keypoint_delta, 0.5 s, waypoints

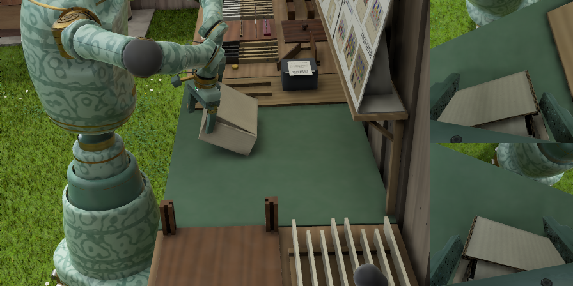R -101 848 1564, -19 98 9, -48 -17 86, 101. L -86 849 1730, -18 98 -6, 59 16 79, 101. Base. Camera 1759, -3 51 86, 100 7 0

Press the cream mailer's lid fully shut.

R434540515576484508569519498 L434540508573485482567519493 B499501500
